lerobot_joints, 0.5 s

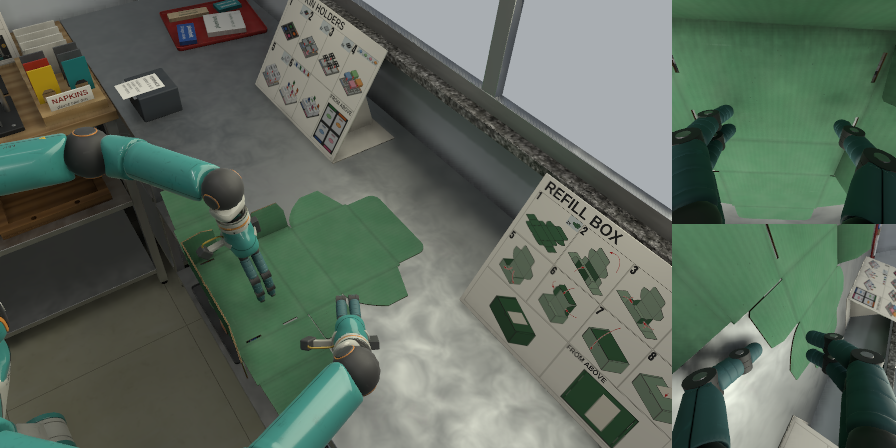R joints 82 66 -61 70 129 -44 -62, 685 -217 38, 39 68 -61, 30 54 79, 48, tips 0 -33 145, 12 32 146, -12 33 147. L joints 103 28 -62 71 71 -92 -29, 591 -11 38, 11 -1 -99, 2 100 0, 111, tips 0 65 145, 12 -63 147, -12 -63 147. Torso joints 387. Base. Camera 334 -738 948, 37 59 -72, 84 -54 0
{"right_j1.pos": 81.9, "right_j2.pos": 66.1, "right_j3.pos": -61.3, "right_j4.pos": 70.0, "right_j5.pos": 129.0, "right_j6.pos": -43.5, "right_j7.pos": -62.3, "right_grip.pos": 38, "right_thumb_x.pos": 0.0, "right_thumb_y.pos": -33.0, "right_thumb_z.pos": 144.7, "right_index_x.pos": 11.5, "right_index_y.pos": 31.8, "right_index_z.pos": 146.4, "right_middle_x.pos": -11.5, "right_middle_y.pos": 32.7, "right_middle_z.pos": 146.7, "left_j1.pos": 102.7, "left_j2.pos": 27.5, "left_j3.pos": -62.2, "left_j4.pos": 70.6, "left_j5.pos": 71.2, "left_j6.pos": -92.2, "left_j7.pos": -28.9, "left_grip.pos": 88, "left_thumb_x.pos": 0.0, "left_thumb_y.pos": 65.4, "left_thumb_z.pos": 145.4, "left_index_x.pos": 11.5, "left_index_y.pos": -63.1, "left_index_z.pos": 147.0, "left_middle_x.pos": -11.5, "left_middle_y.pos": -63.2, "left_middle_z.pos": 146.8, "t1.pos": 386.7, "forward.pos": 0.0, "left.pos": 0.0, "turn_left.pos": 0.0}

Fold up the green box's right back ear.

{"right_j1.pos": 81.9, "right_j2.pos": 65.1, "right_j3.pos": -61.4, "right_j4.pos": 68.7, "right_j5.pos": 128.7, "right_j6.pos": -43.7, "right_j7.pos": -62.8, "right_grip.pos": 38, "right_thumb_x.pos": 0.0, "right_thumb_y.pos": -34.0, "right_thumb_z.pos": 145.7, "right_index_x.pos": 11.5, "right_index_y.pos": 31.8, "right_index_z.pos": 146.5, "right_middle_x.pos": -11.5, "right_middle_y.pos": 30.8, "right_middle_z.pos": 146.9, "left_j1.pos": 99.6, "left_j2.pos": 26.0, "left_j3.pos": -63.6, "left_j4.pos": 68.3, "left_j5.pos": 68.4, "left_j6.pos": -88.3, "left_j7.pos": -30.0, "left_grip.pos": 89, "left_thumb_x.pos": 0.0, "left_thumb_y.pos": 65.2, "left_thumb_z.pos": 145.5, "left_index_x.pos": 11.5, "left_index_y.pos": -64.9, "left_index_z.pos": 147.2, "left_middle_x.pos": -11.5, "left_middle_y.pos": -63.8, "left_middle_z.pos": 146.7, "t1.pos": 385.9, "forward.pos": 0.0, "left.pos": 0.0, "turn_left.pos": 0.0}
